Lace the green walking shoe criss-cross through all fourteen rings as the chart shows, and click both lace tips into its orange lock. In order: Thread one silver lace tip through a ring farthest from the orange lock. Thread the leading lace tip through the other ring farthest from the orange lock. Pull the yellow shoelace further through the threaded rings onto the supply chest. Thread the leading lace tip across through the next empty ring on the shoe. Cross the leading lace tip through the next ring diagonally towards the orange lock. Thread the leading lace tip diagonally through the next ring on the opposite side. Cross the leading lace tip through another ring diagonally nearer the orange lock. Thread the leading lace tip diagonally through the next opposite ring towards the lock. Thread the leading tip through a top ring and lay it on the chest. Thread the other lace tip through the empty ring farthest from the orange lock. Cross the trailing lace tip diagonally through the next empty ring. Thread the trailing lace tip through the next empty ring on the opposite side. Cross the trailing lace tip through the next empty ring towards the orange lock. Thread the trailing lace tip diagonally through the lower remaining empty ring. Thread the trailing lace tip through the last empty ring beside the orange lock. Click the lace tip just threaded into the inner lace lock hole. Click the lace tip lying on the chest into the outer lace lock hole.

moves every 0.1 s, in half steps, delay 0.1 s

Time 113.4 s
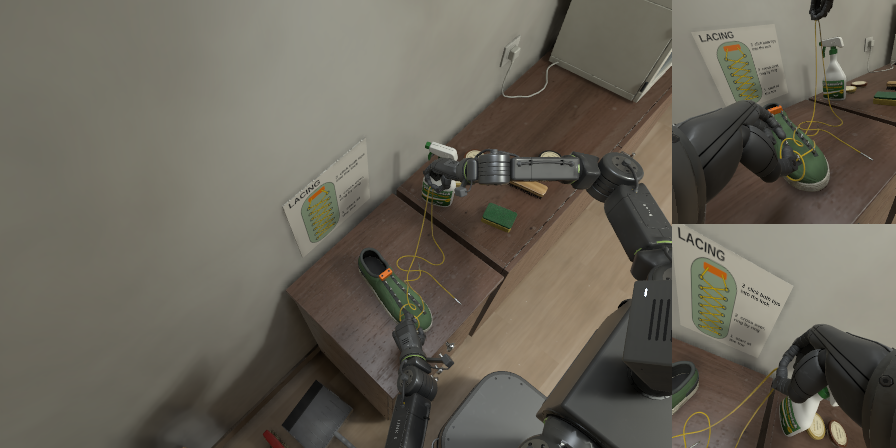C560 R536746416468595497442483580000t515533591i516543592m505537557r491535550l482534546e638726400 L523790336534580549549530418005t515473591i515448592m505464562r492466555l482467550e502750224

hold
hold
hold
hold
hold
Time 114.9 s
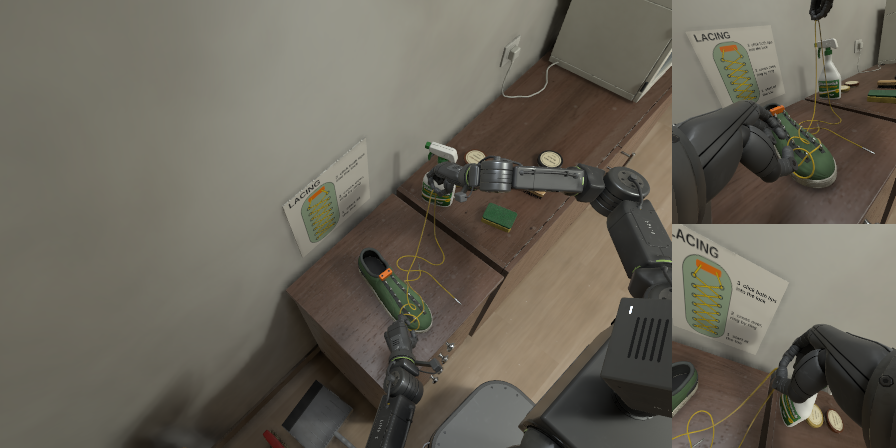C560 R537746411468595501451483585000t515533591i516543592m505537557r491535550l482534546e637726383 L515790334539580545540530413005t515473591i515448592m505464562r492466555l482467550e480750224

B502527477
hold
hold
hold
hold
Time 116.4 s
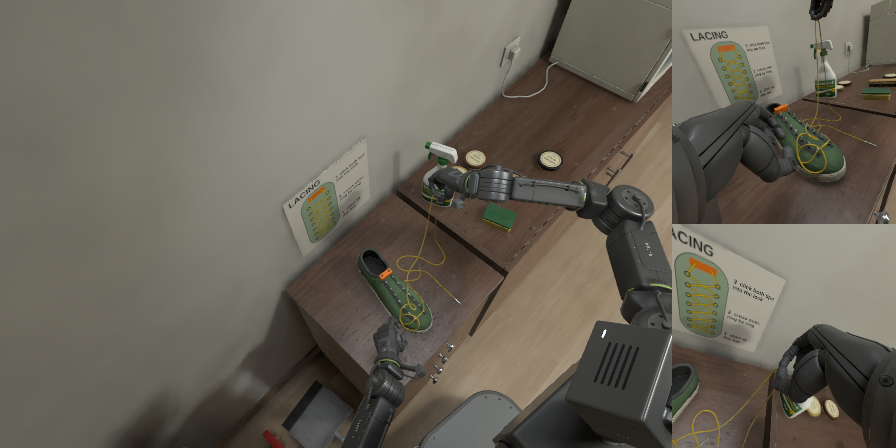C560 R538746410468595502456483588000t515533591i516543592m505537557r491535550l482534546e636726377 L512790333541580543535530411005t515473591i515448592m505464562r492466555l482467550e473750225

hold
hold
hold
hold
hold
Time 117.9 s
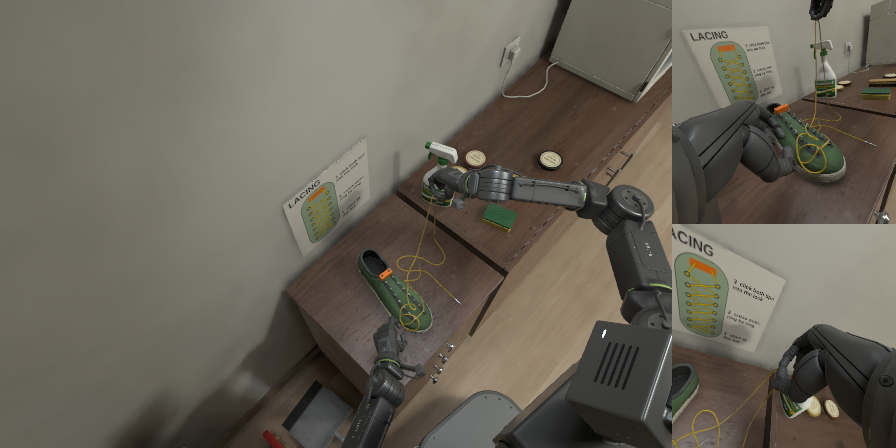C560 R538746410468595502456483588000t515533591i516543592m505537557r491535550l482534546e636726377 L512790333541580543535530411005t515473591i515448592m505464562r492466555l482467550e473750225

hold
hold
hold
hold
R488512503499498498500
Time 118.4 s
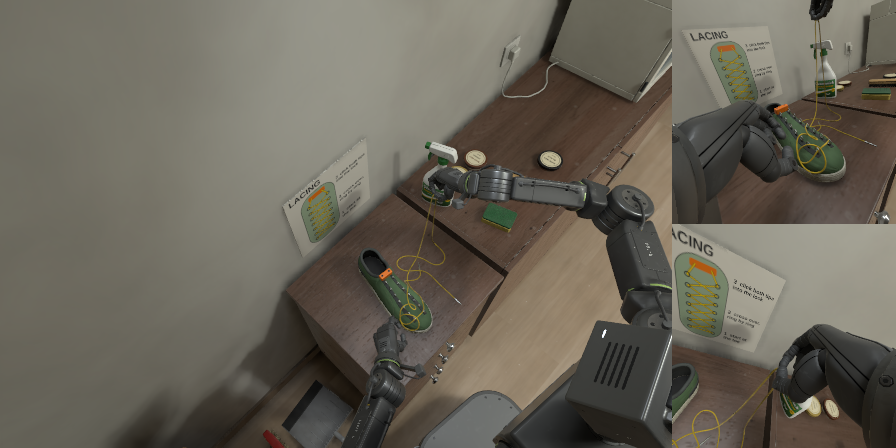C560 R538746410468595502456483588000t515533591i516543592m505537557r491535550l482534546e636726377 L512790333541580543535530411005t515473591i515448592m505464562r492466555l482467550e473750225

R473526508497494499500
R455544516497490497500
R442556521496488495500
R435564526496486495500
R433568526496486495500
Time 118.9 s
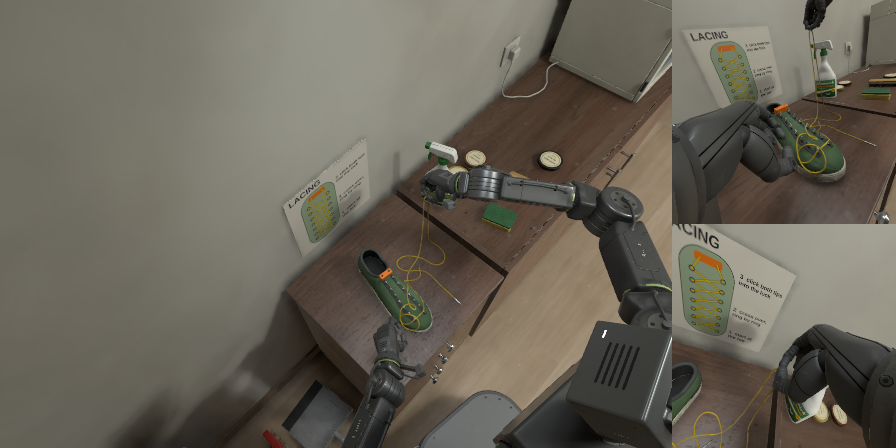C560 R532752412469595499452485586000t515533591i516543592m505537557r491535550l482534546e630728378 L512790333541580543535530411005t515473591i515448592m505464562r492466555l482467550e473750225

R435572526496486495500
R439574526496486495500t500504498i501495497m500500499l501500499
R451580528497490497500t500505498r500501499
R462586530497492499500m500500498r500501498
R480592531l500501499
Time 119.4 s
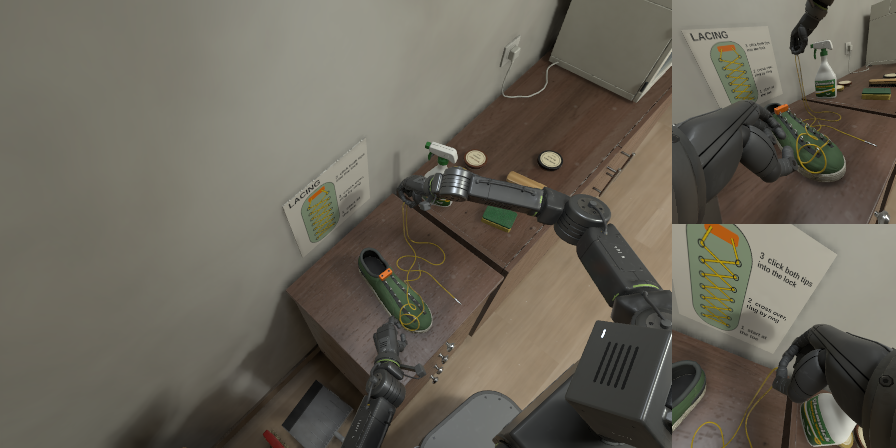C560 R518768418474596492442491581000t515533591i516543592m505537556r491535550l482534545e613734376 L512790333541580543535530411005t515473591i515448592m505464562r492466555l482467550e473750225

R495596532e466528485
R506598532m500500499e473528485
R512596530502500499500l500500499e474532482
R518594523e476536482
R524592517499500498500e482536481
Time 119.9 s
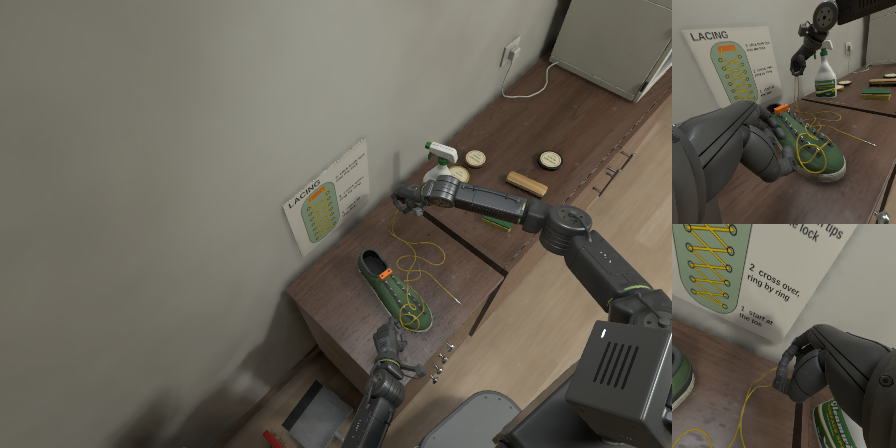C560 R517788425474596491441492580000t515533591i517543592m505537554r491536549l482535544e608741373 L512790333541580543535530411005t515473591i515448592m505464562r492466555l482467550e473750225

R533588507499500496500
R538582498
R543576490498500494500
R546572486496502495500t500503498i500496497l501500501
R547570484496502495500m500500501r500500501
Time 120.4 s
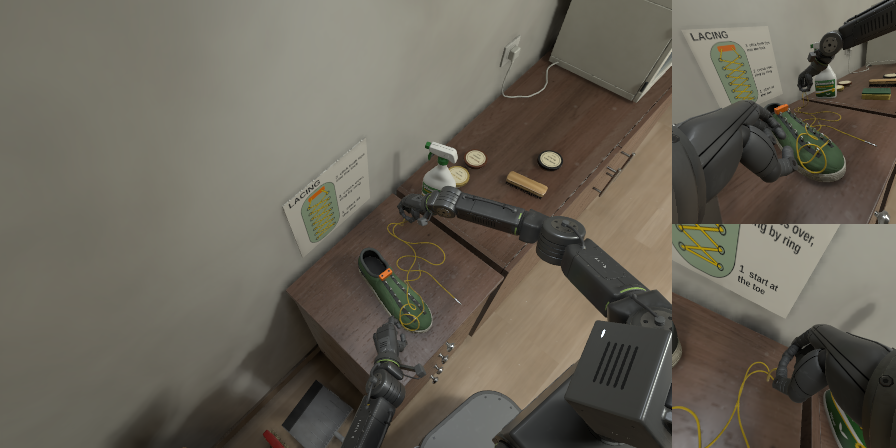C560 R524805426477597489441495580000t515533591i517543592m505537554r491536549l482535544e609747370 L512790333541580543535530411005t515473591i515448592m505464562r492466555l482467550e473750225

R547570484496500495500m500500502l501499502
R543568483496500495500i501496498r500499502
R537564485496500495500m500500502
R526554490
R514544492
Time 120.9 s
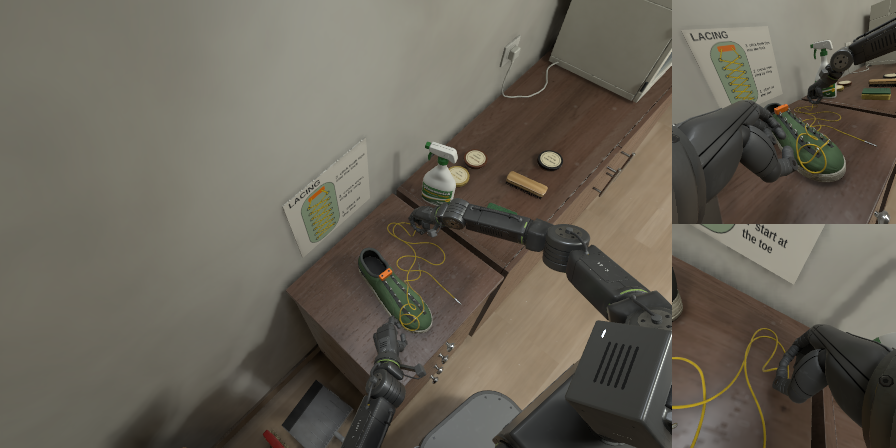C560 R532818423480597487441499581000t515533591i516543592m505537556r492535550l482534546e613752368 L512790333541580543535530411005t515473591i515448592m505464562r492466555l482467550e473750225

R507526495t500501499i500500498m500500502r500500501l500500501
Rt500496499i499506499m500500504r500500502l500500503
R503504497t499494500i498510500m500500505r500500503
Rt500493500m500499503l500499503
Rm500500502l500500501
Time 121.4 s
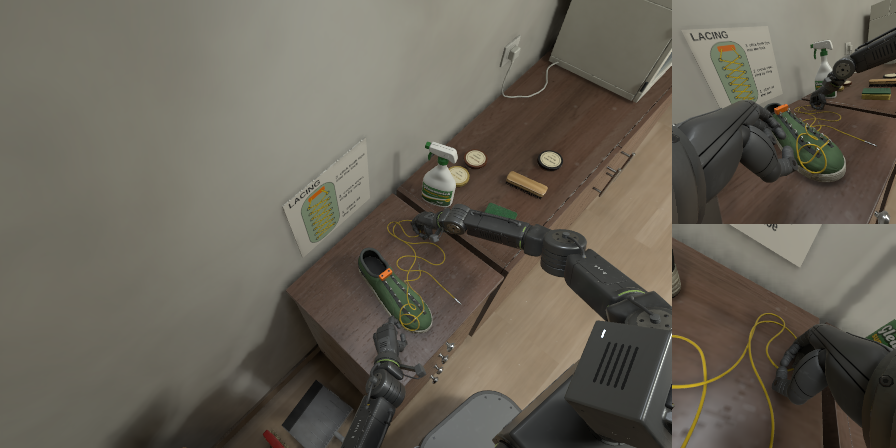C560 R533824422480597486441500581002t515529590i515549592m505537561r492535553l482533548e611754367 L512790333541580543535530411005t515473591i515448592m505464562r492466555l482467550e473750225

Rt500498500i500502500r500500502l500500501
hold
R501494497
R501478497500498500500r500499501
R500460496500494500500
R500454485500482500500e522478517
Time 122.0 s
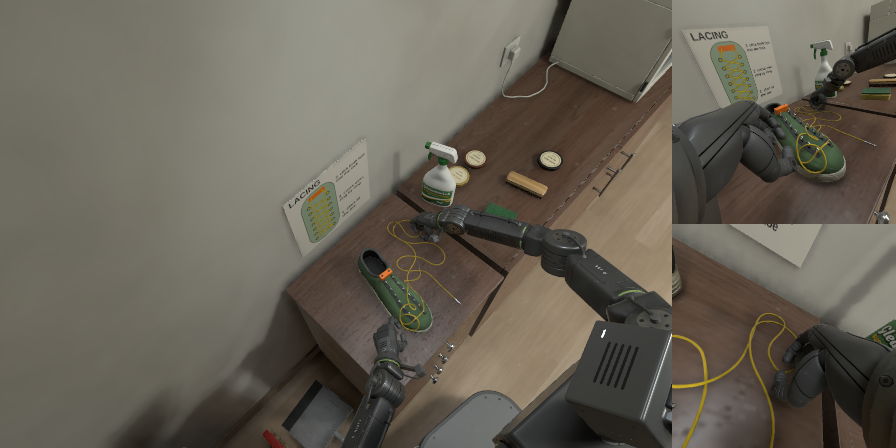C560 R533823422481597486441500580006t514526590i515553592m505537562r492534556l482533550e613754368 L512790333542580543535530411005t515473591i515448592m505464562r492466555l482467550e473750225

R498460473500468500500
R498468467502458499500
R498474462502452499500
R497476460502448499500
R497478458500448500500
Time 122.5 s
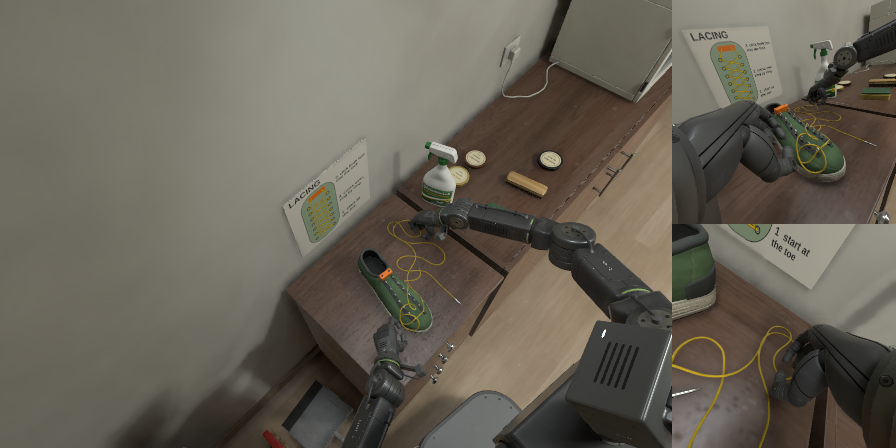C560 R533816417485597483423499564006t514526590i515553592m505537562r492534556l482533550e617751370 L512790333541580543535530411005t515473591i515448592m505464562r492466555l482467550e473750225

R497482458500450500500
R497488458500454500500
R497496458500458500500
R497504460500462500500
R497510460500466500500
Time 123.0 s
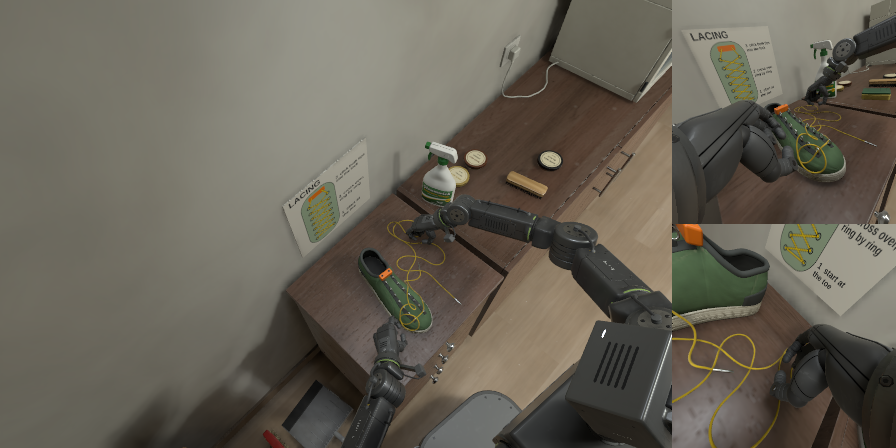C560 R532814409492598480407499536006t514526590i515553592m505537562r492534556l482533550e616751369 L512790333541580543535530411005t515473591i515448592m505464562r492466555l482467550e473750225

R498514462502468499500
R498514462502468499500
R499514464502470499500
R498512467500472500500
R497510471500476500500
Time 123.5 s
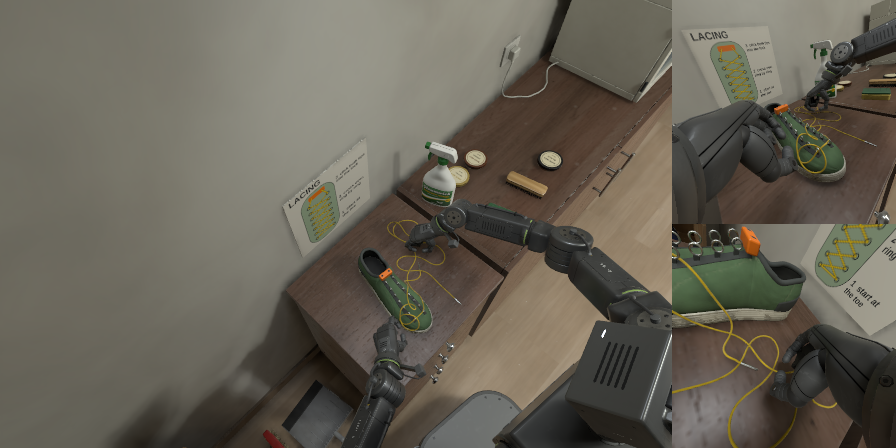C560 R531816402497598480401500514006t514526590i515553592m505537562r492534556l482533550e613753368 L512790333541580543535530411005t515473591i515448592m505464562r492466555l482467550e473750225

R499506481500484500500
hold
hold
hold
hold
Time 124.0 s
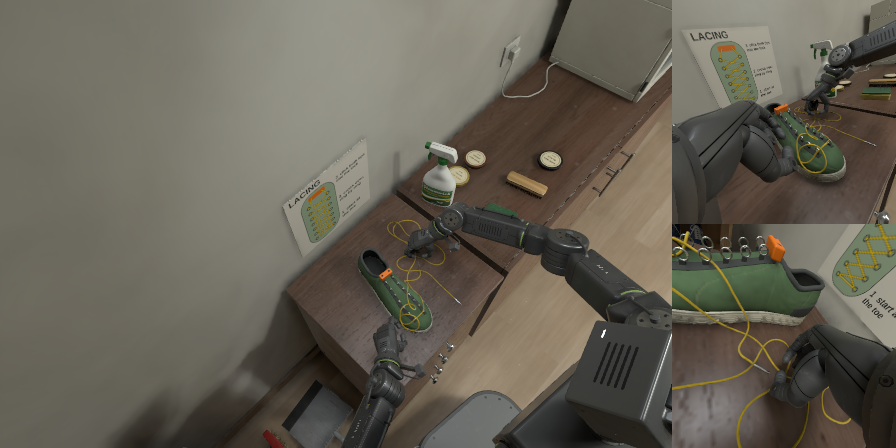C560 R531818399499598479400500505006t514526590i515553592m505537562r492534556l482533550e612754367 L512790333541580543535530411005t515473591i515448592m505464562r492466555l482467550e473750225

R503508490
R504518483500502500500
R503526481500504500500
R503528481
R503528486
R503524492
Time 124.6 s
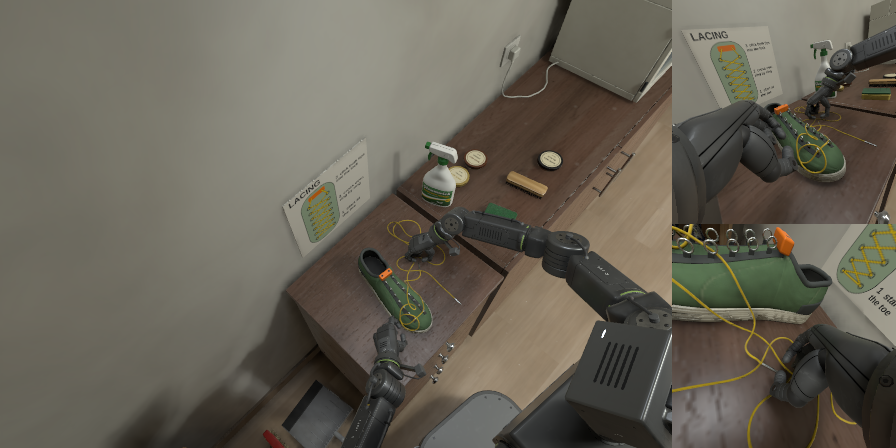C560 R531822396499598479400500506006t514526590i515553592m505537562r492534556l482533550e613757366 L512790333541580543535530411005t515473591i515448592m505464562r492466555l482467550e473750225

R501516497
hold
hold
Rt500502500i500498500
R504502499t500504501i500496501
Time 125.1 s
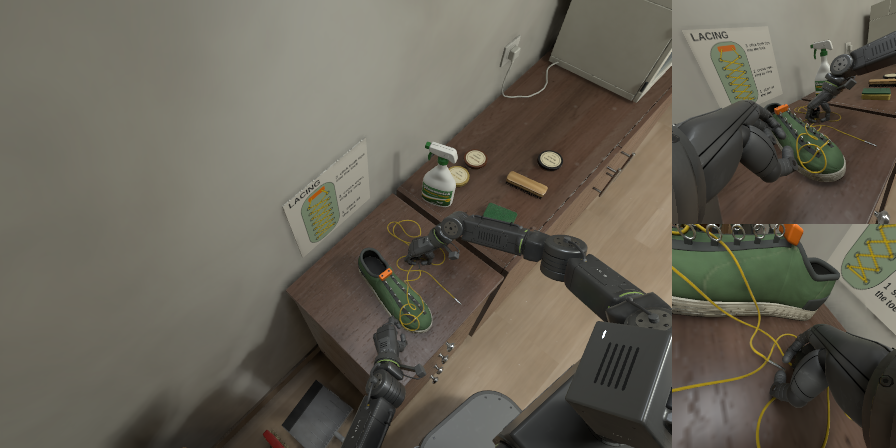C560 R531824396498598479400499507006t515526590i515552591m505537562r492534556l482533550e612757365 L512790333541580543535530411005t515473591i515448592m505464562r492466555l482467550e473750225

Rt500504500
Rt500504500i500496501
Rt500503500i500495501
Rt500503500
Rt500503500i501495500
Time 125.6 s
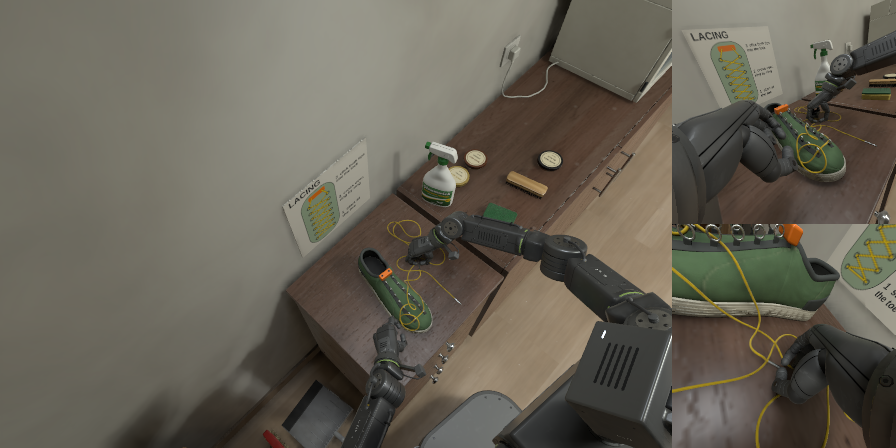C560 R531824396498598479400499507000t515531591i515546592m506537562r492534556l482533550e612757365 L512790333541580543535530411005t515473591i515448592m505464562r492466555l482467550e473750225

Rt500504500i501495500
R506502498t500504500i501495499
R504492499t500501499i500498499r500500499
R503480497t501505497i501495497m500500498r500500498l500500499e509486512
R504464499m500500497r500500497l501500498e515480516
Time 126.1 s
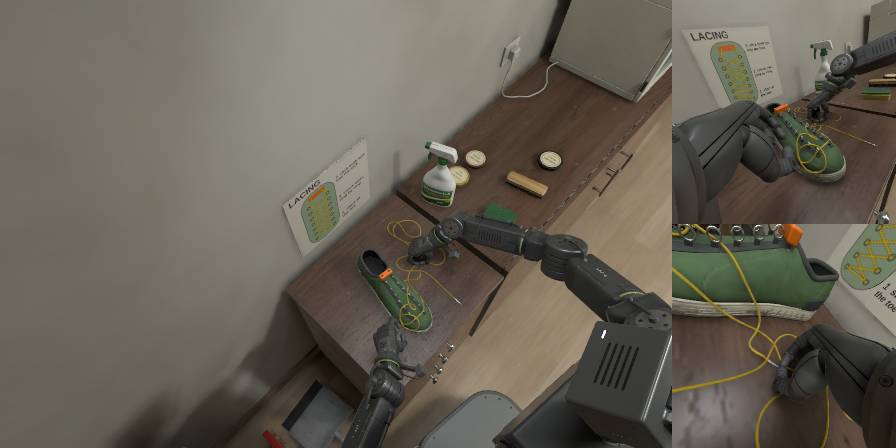C560 R531823396498598479400500507000t515533591i516544592m506537562r492534555l482533549e613757366 L512790333542580543535530411005t515473591i515448592m505464562r492466555l482467550e473750225

R504454499
R503462497i500495497m500500497r500500498l501500498
Rm500500497r500500498l500500498
Rr500500498
hold
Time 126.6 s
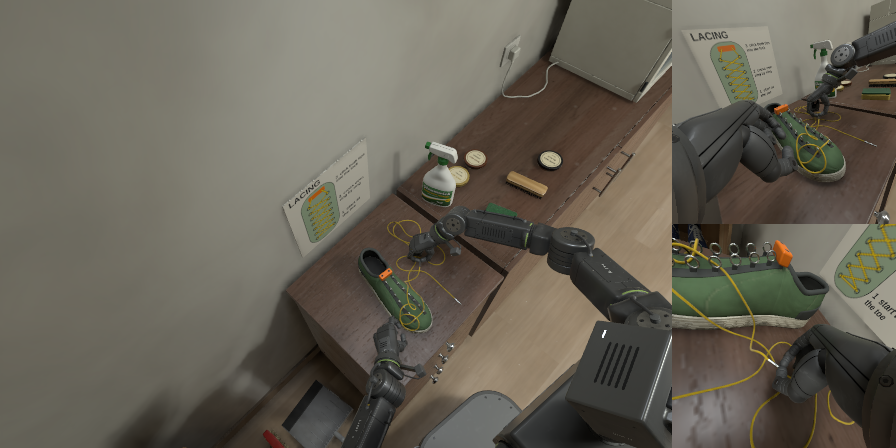C560 R531817396498598479400500507000t515533591i516544592m506537557r492533552l482533547e616754368 L512790333541580543535530411005t515473591i515448592m505464562r492466555l482467550e473750225

Rm500500497r500500498l500500498
R502498499
hold
R502498499500502500500
R502498495498506501500t500505497r500501499l500501499
R503498492498514501500
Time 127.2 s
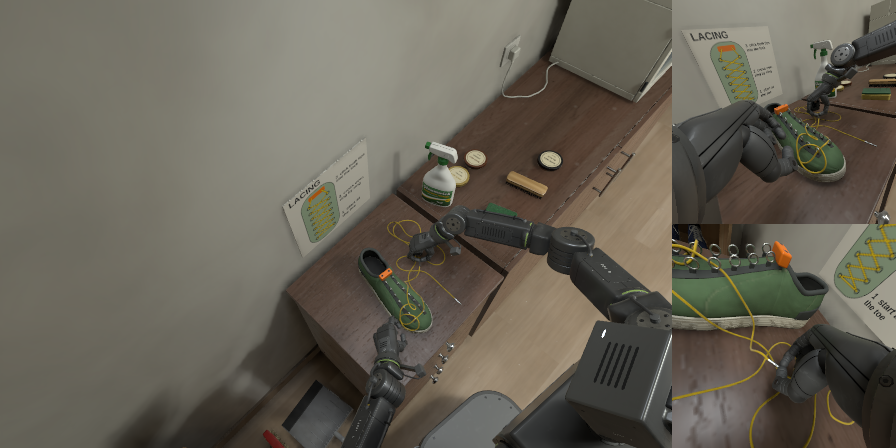C560 R531817396498598479400500507000t515533591i516544592m506537554r492533550l482533545e616754368 L512790333541580543535530411005t515473591i515448592m505464562r492466555l482467550e473750225

R503498486494526502500
R503498481493536505500
R503498475491544506500r500501499
R505500474491546506500
R504498473490548506500
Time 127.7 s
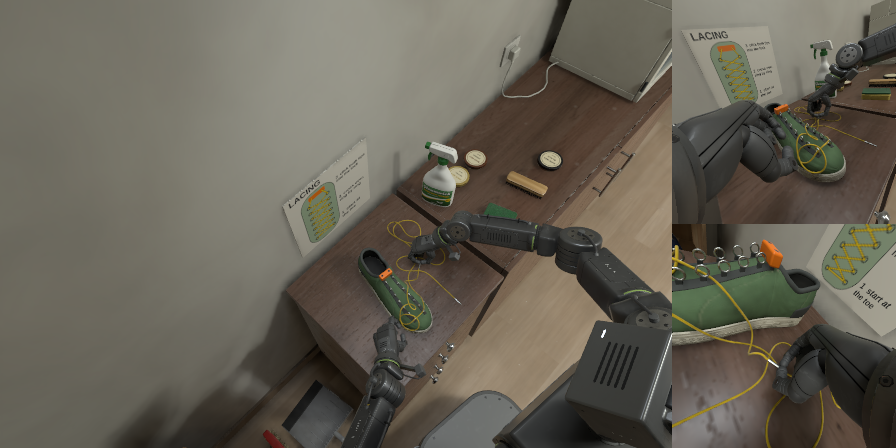C560 R531817393492597476404499528000t515533591i516544592m506537554r492535548l482534544e623754368 L512790333542580543535530411005t515473591i515448592m505464562r492466555l482467550e473750225

R504498471490548506500
R504498471490548506500
R504496471490548506500
R504498473490548506500
R504498473490548506500
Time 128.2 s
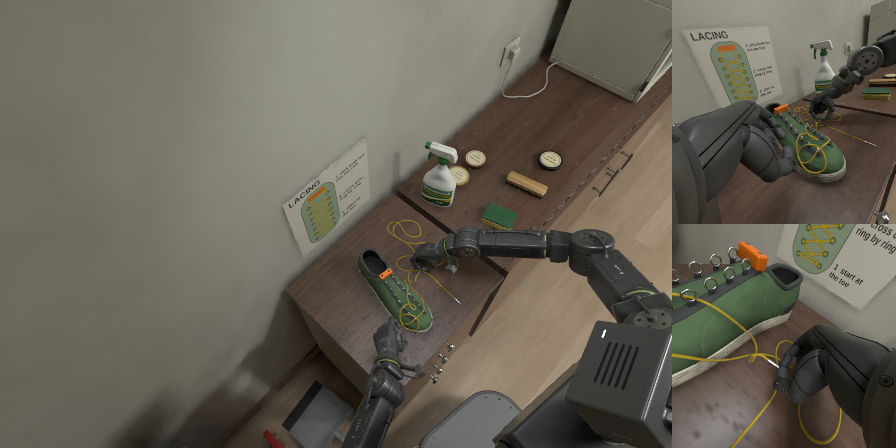C560 R531817388481595475417498555000t515533591i516544592m506537554r492535548l482534544e629757367 L512790333542580543535530411005t515473591i515448592m505464562r492466555l482467550e473750225

R502498473490548506500e515534473
R502498473491550506500e512536470
R502498473491550506500
R502498473491550506500
R504498473490550506500
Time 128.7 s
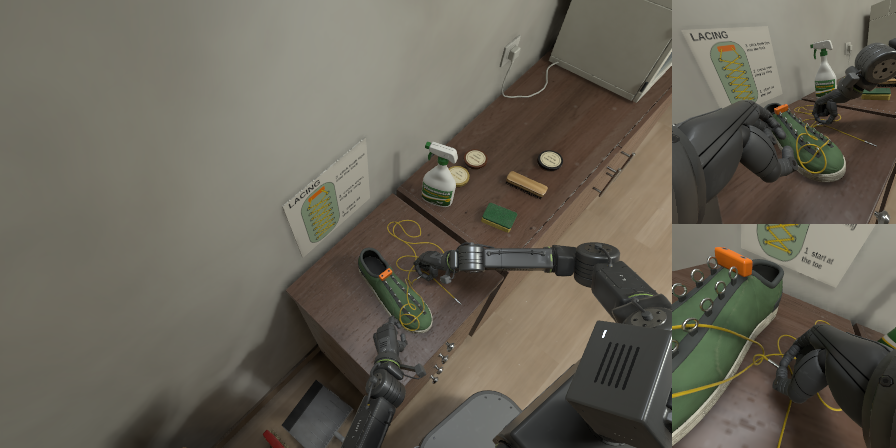C560 R531817382468592477443501582000t515533591i516544592m506537554r492535548l482534544e633765359 L512790333542580543535530411005t515473591i515448592m505464562r492466555l482467550e473750225

R504498473491548506500
R504500473491548506500
R508500476491546506500
R511502479491544506500
R516506485493540505500
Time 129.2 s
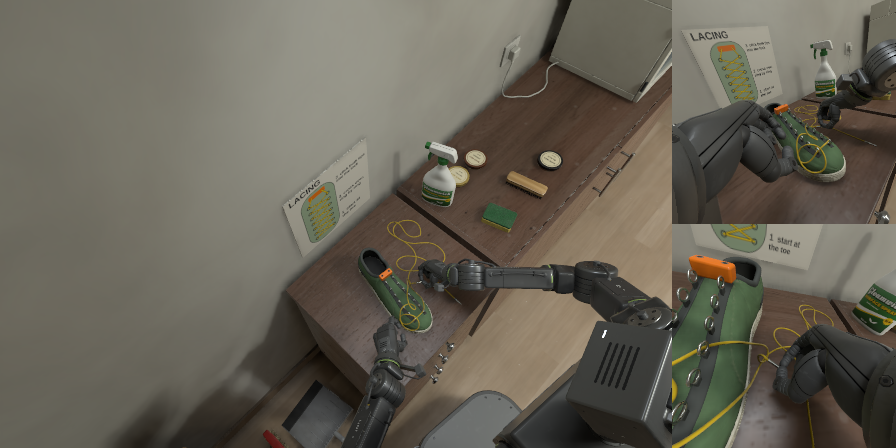C560 R532817377458589483473505596000t515533591i516544592m506537554r492535548l482534544e632773351 L512790333542580543535530411005t515473591i515448592m505464562r492466555l482467550e473750225

R519508488493536505500
R520510492495532504500e500518478
R520510492494530502500
R523510493494530502500
R523510493494530502500
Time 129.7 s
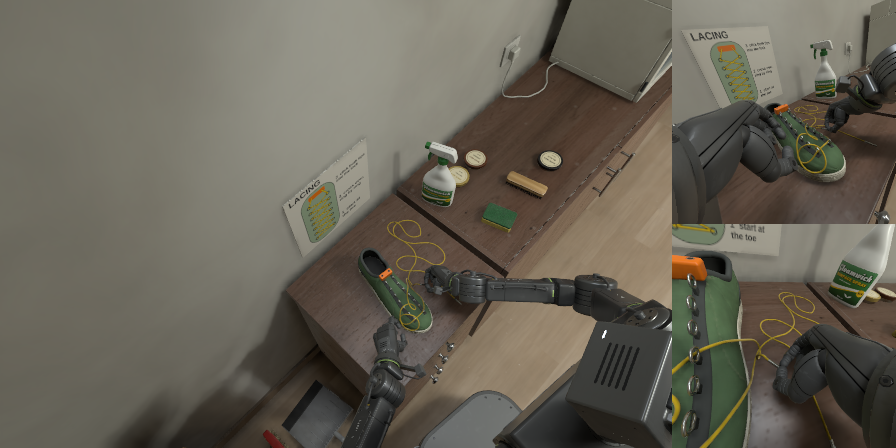C560 R535818375452587490496509600000t515533591i516544592m506537554r492535548l482534544e633777346 L512790333541580543535530411005t515473591i515448592m505464562r492466555l482467550e473750225

R524510495494530502500
R521512494494528502500
R521512494494528502500
R517520495497520503500
R511524496498514501500t500504498i501496498
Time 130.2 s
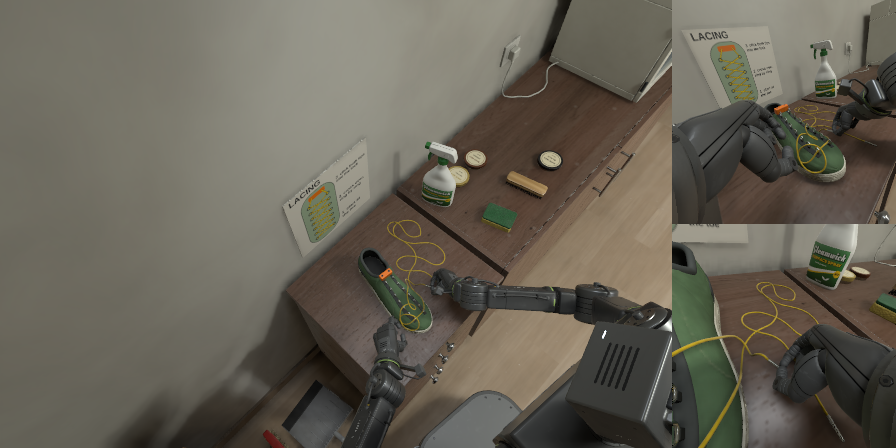C560 R539821375449586497516513598000t515533591i516544592m506537554r492535548l482534544e633780341 L512790333541580543535530411005t515473591i515448592m505464562r492466555l482467550e473750225

R506522498t500501499i500499499
Rt500499500i500501500
R502504499t500498500i500502500
Rt500497500i500503500
Rt500495500i499506500m500500502r500500501l500500501
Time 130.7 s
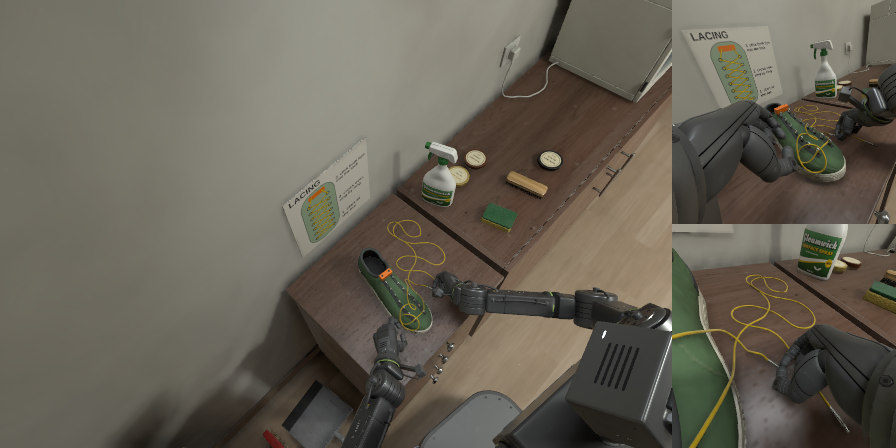C560 R540824374449586498520514597000t515531591i516545592m506537554r492535548l482534544e632781340 L512790333541580543535530411005t515473591i515448592m505464562r492466555l482467550e473750225

Rt500494500i499507500m500500504r500500503l500499503
Rt500496500i499507500m500500505r500499503
Rm500500505
Ri499504501m500500504r500498503l501499502
R502496499i499503501l501499502
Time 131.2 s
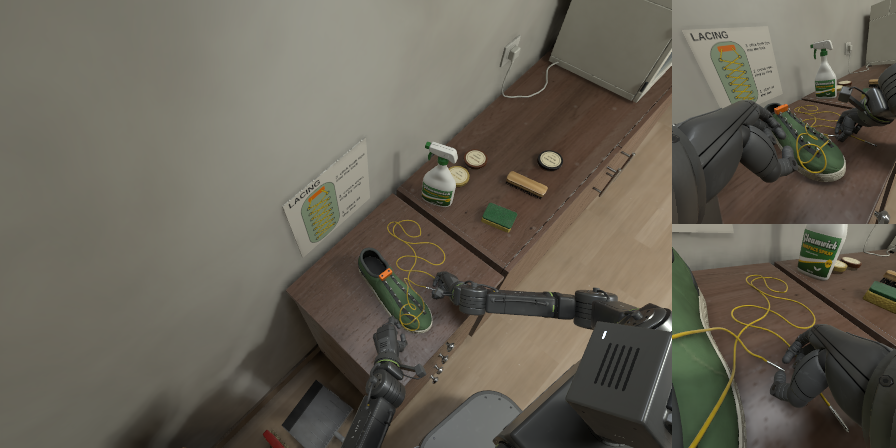C560 R540824374449586499520514597006t514526591i515552591m506537560r492534551l482533547e632781340 L512790333541580543535530411005t515473591i515448592m505464562r492466555l482467550e473750225

R502482499501498502500i499503501m500500502l501499502
R503466501501494502500r500500502e509488518
R503462503503482503500i500499500l500500501
R505470502507468502500
R506482504509458501500i500498500r500501501
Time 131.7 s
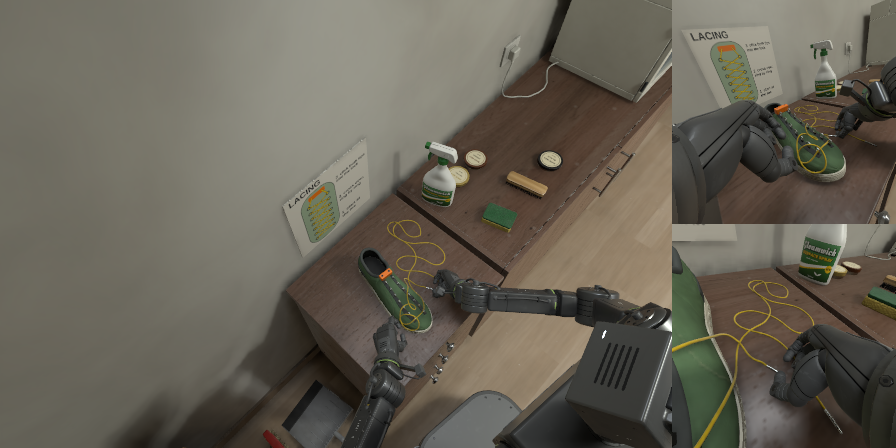C560 R540819374449586497515513598007t514526591i514555592m506537562r492533555l482532549e635779343 L512790333542580543535530411005t515473591i515448592m505464562r492466555l482467550e473750225

R505486502510454503500l500501501
R505490502505466502500i500499500
R503494501
hold
hold
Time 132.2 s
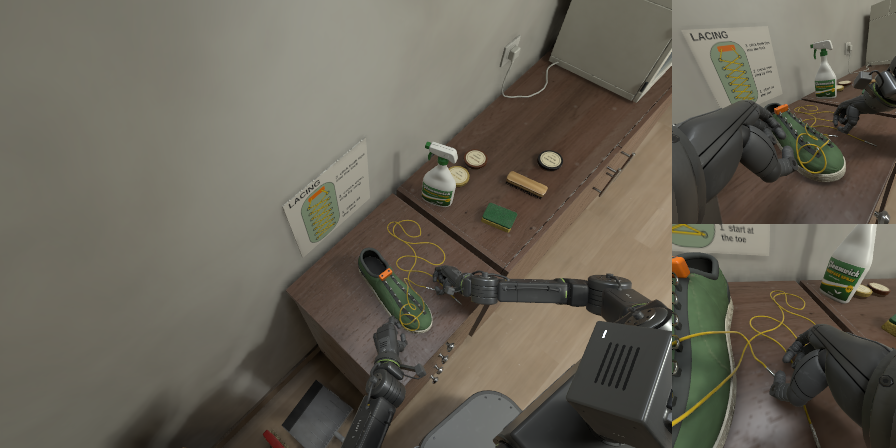C560 R540817375450586489492508599007t514526591i515553592m506537562r492534555l482533550e640775347 L512790333541580543535530411005t515473591i515448592m505464562r492466555l482467550e473750225

hold
R503496501504484500500
R505492502507468502500
R506490504510456503500
R506488504510452503500
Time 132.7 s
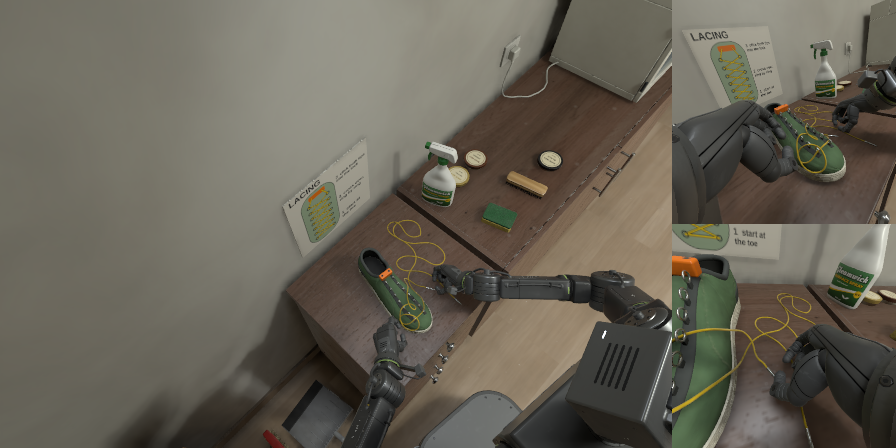C560 R541817375451586485481506598006t514526591i515553592m506537562r492534555l482533550e641774348 L512790333542580543535530411005t515473591i515448592m505464562r492466555l482467550e473750225

R504488505510452503500e523454543
R504488505510450503500
R504488505510450503500
R504488505510450503500
R501490504513452499500
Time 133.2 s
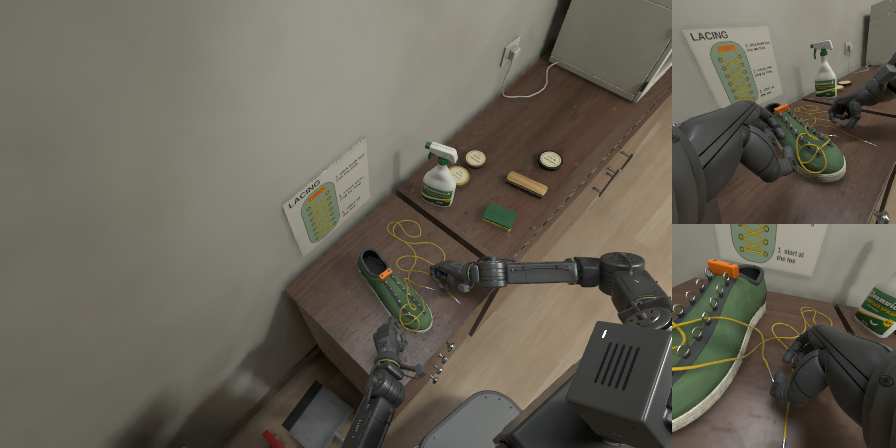C560 R541815376457587474446498584006t514526591i515553592m506537562r492534555l482533550e647763357 L512790333541580543535530411005t515473591i515448592m505464562r492466555l482467550e473750225

R496492501514452497500
R492496501517454493500
R489496500518454491500
R489496500518454491500
R489496498518454491500
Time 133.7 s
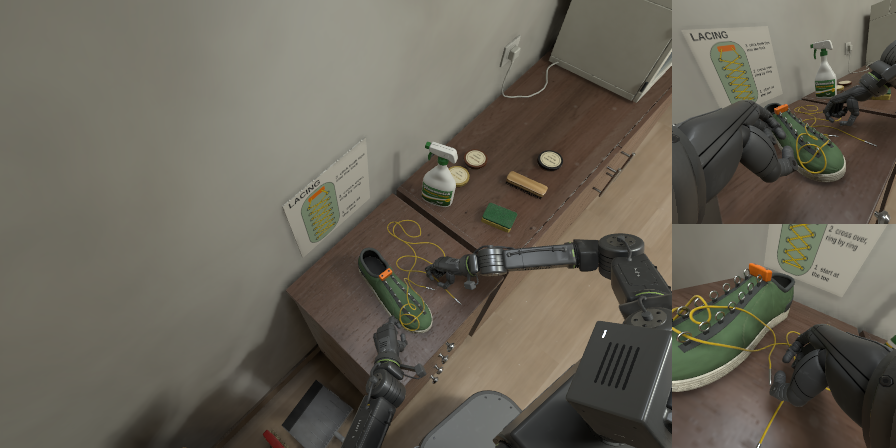C560 R540814376470591473422493562006t514526591i515553592m506537562r492534555l482533550e643755365 L512790333541580543535530411005t515473591i515448592m505464562r492466555l482467550e473750225

R489498498518454491500
R487498499520454490500
R487498499520454490500
R486496497520454490500
R488496496520454490500
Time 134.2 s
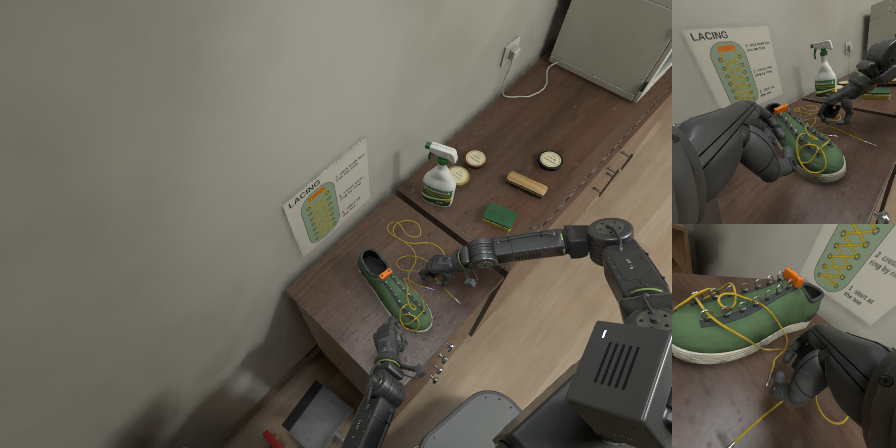C560 R538814376485596478406493533006t514526591i515553592m506537562r492534555l482533550e636748371 L512790333541580543535530411005t515473591i515448592m505464562r492466555l482467550e473750225

R488498496520454490500
R488498496520454490500
R488498496518454491500
R488498496518454491500e456486509
R490498495520454490500
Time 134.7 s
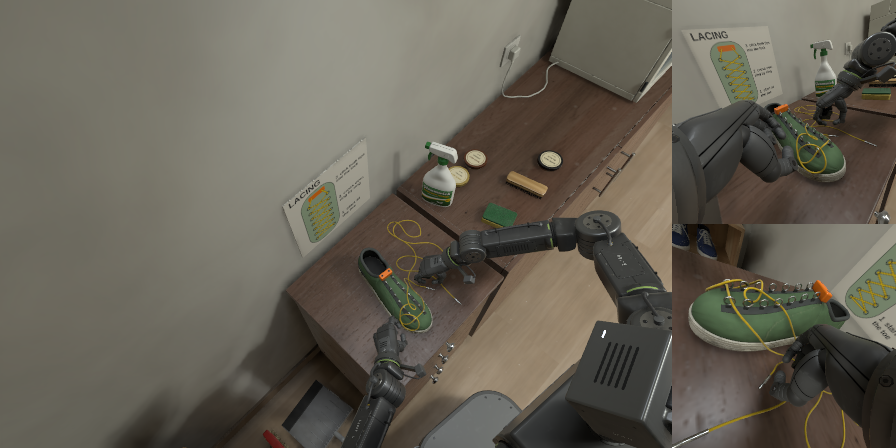C560 R536814376496599487400497504006t514526591i515553592m506537562r492534555l482533550e630745373 L512790333541580543535530411005t515473591i515448592m505464562r492466555l482467550e473750225

R490498495520454490500
R490498495519454488500
R490500495513452489500
R492502497509452490500
R495502498502452489500
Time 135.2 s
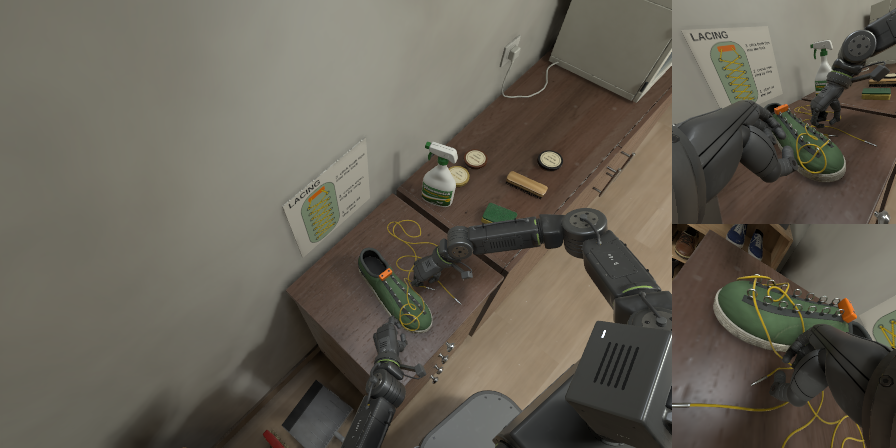C560 R534815376507600499405506469006t514526591i515553592m506537562r492534555l482533550e620743374 L512790333541580543535530411005t515473591i515448592m505464562r492466555l482467550e473750225

R497504499497452488500
R499504498493452488500
R499506498493452488500
R499506498491452488500
R499506498492452486500
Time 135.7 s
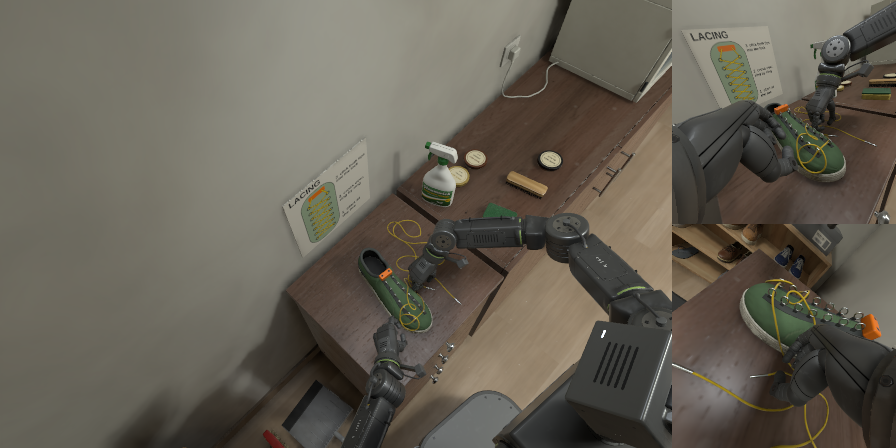C560 R533816376515599500422512439006t514526591i515553592m506537562r492534555l482533550e609745371 L512790333541580543535530411005t515473591i515448592m505464562r492466555l482467550e473750225

R499506498492452486500
R499506498492454486500
R500506496493460488500e424494472
R500504496496470491500i500501500
R500502496498482494500
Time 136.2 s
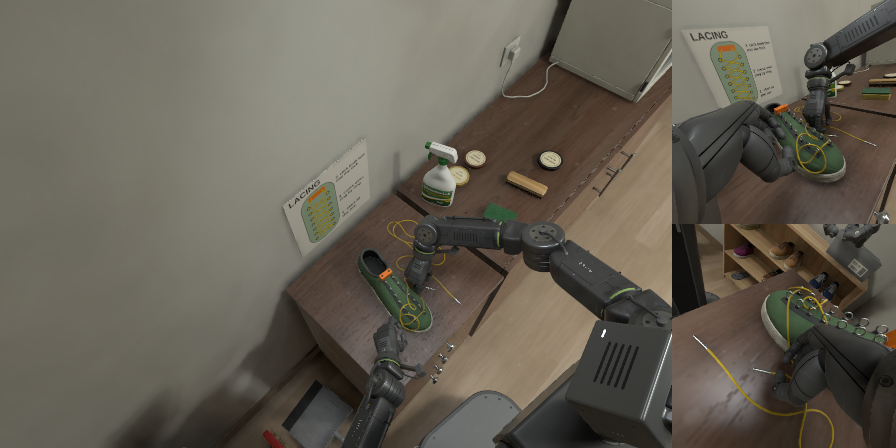C560 R533817376523597499444513418006t514526591i515552592m506537562r492534555l482533550e595745367 L512790333541580543535530411005t515473591i515448592m505464562r492466555l482467550e473750225

Ri500502500
hold
hold
hold
R504504499502504499500
R508510499502508499500i499502500
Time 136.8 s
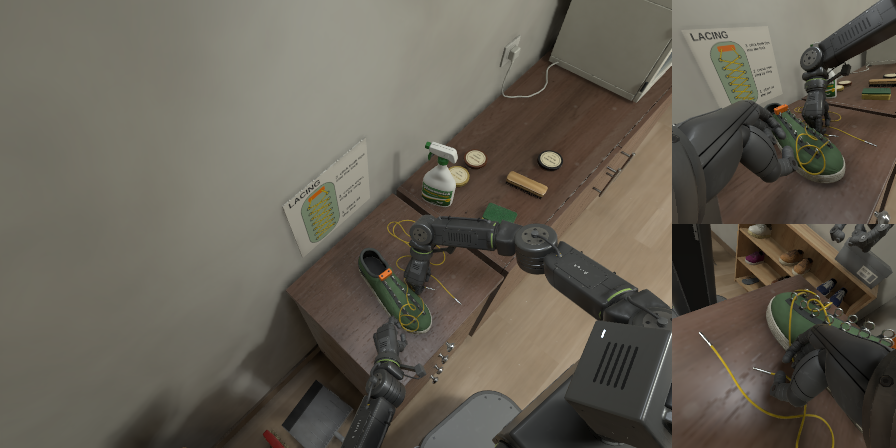C560 R533817376524597499448513416006t514526591i515552591m506537562r492534555l482533550e593745366 L512790333541580543535530411005t515473591i515448592m505464562r492466555l482467550e473750225

R513516499502512499500
R513520501502514499500
R513524501502516499500
R511524500502514499500
R508526499i500499500
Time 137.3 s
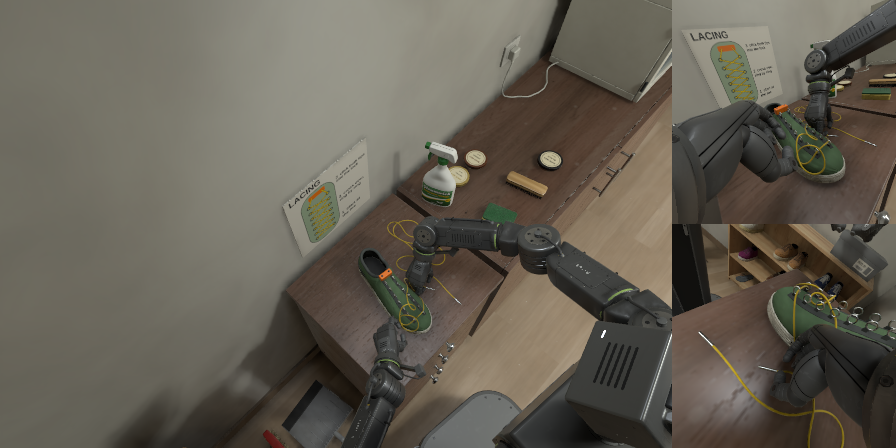C560 R535820376524597498442513420007t514526591i515554591m506537562r492534555l482533550e596746366 L512790333541580543535530411005t515473591i515448592m505464562r492466555l482467550e473750225

R506522500
R504518499
Rt500504499i500496500
Ri500496500
Rt500504500i500496501
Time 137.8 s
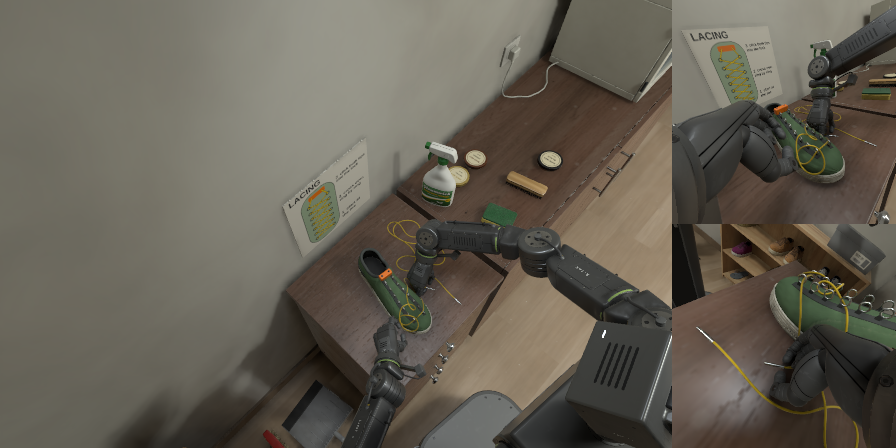C560 R535824376524597497439513422004t514527591i515551591m506537562r492534555l482533550e596749365 L512790333541580543535530411005t515473591i515448592m505464562r492466555l482467550e473750225

Ri500496501
Rt500502500i500496501
Rt500503500i500496501
Rt500504500i500496501
R504500500t500504500i500496500
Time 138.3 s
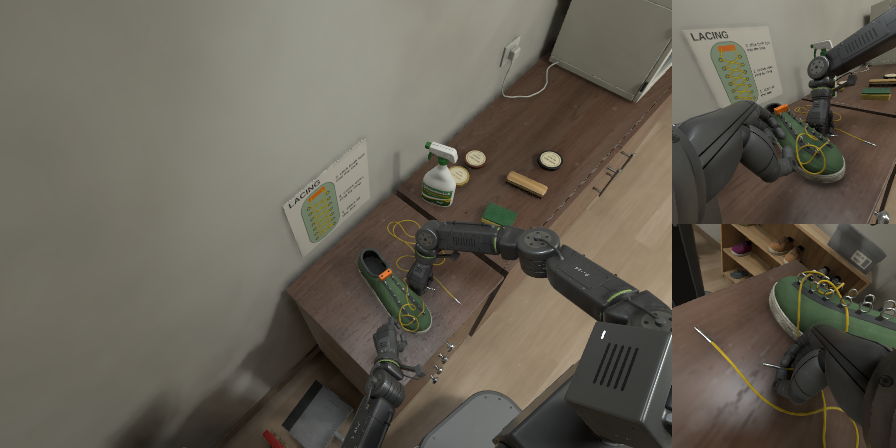C560 R535824376524597498439513422000t514531591i516545591m506537562r492534555l482533550e596749365 L512790333542580543535530411005t515473591i515448592m505464562r492466555l482467550e473750225

R504494500t500500499i500499500
R504484500t501504498i501496498m500500499r500500499l500500499
R504470500t501505497i501495497m500500497r500500497l500500498
R504456499t501504498i501497498
R504456499t500503498m500500497l500500498
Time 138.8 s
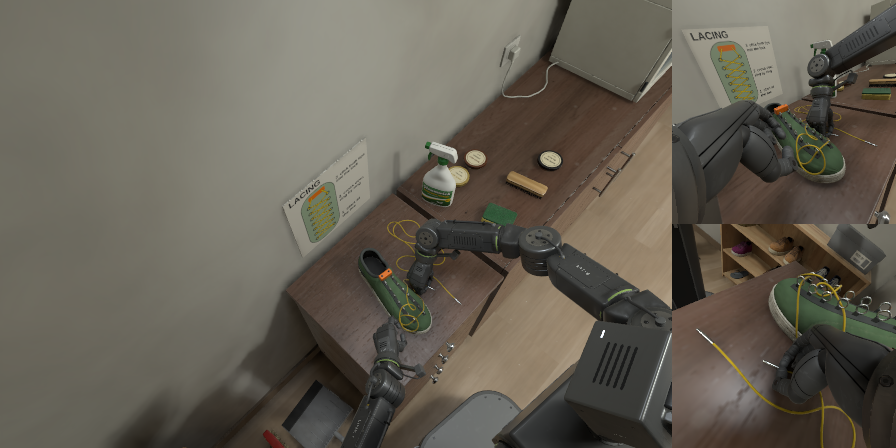C560 R535823376525597498439514422000t515532591i516544592m506537561r492534554l482533549e597748366 L512790333542580543535529411005t515473591i515448592m505464562r492466555l482467550e473750225

Rm500500497r500500498l500500498
hold
R502494499r499501499l500501499
hold
hold
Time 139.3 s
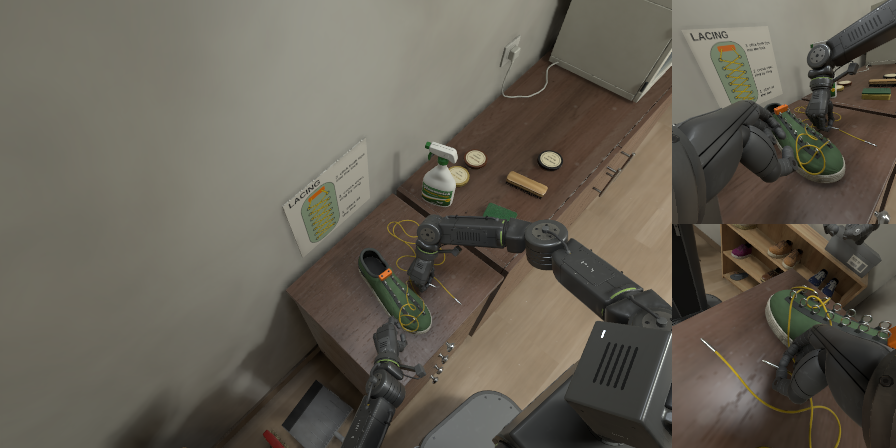C560 R535817376525597498439514422000t515532591i516544592m506537557r491535551l482534546e599745368 L512790333542580543535530411005t515473591i515448592m505464562r492466555l482467550e473750225

R501490497500508500500e504490505
R501480497501516502500
R500464496500528504500
R502454495498538507500
R502444493499546509500
R502440493500548511500
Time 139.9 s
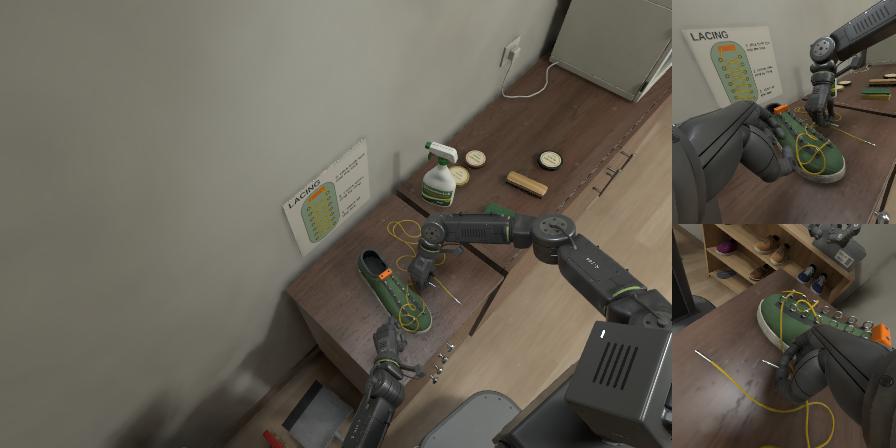C560 R535813376522597495429513431000t515532591i516544592m506537557r491535551l482534546e605742371 L512790333542580543535530411005t515473591i515448592m505464562r492466555l482467550e473750225

R499438492500550511500
R499438492498550511500t500504498r500500499l501500499e561470519
R499440492497550510500t501504498i500496498m500500499e556464517
R499440492497550510500t501505498r500501498
R500438489498550511500m500500498l500500499
